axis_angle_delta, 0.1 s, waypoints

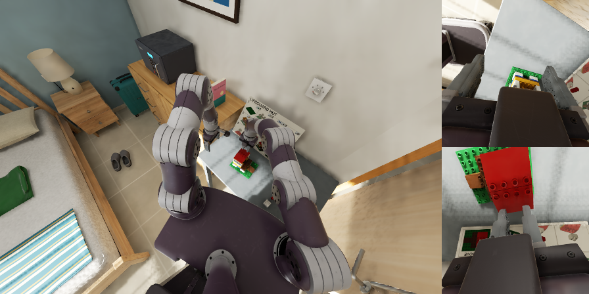R 512 99 146, -1 0 -100, 23 97 -1, 24. L 421 287 205, 1 0 -100, 100 -9 1, 94. Base. Camera 5 32 935, 48 23 -85, 43 -90 0

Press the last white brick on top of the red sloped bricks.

right position: 0.1 0.0 -0.1; rotation: -0.12 -0.58 -0.81 0.5
left position: 0.1 0.0 -0.1; rotation: 0.40 0.92 -0.01 0.1
base: 0.0 0.0 0.0
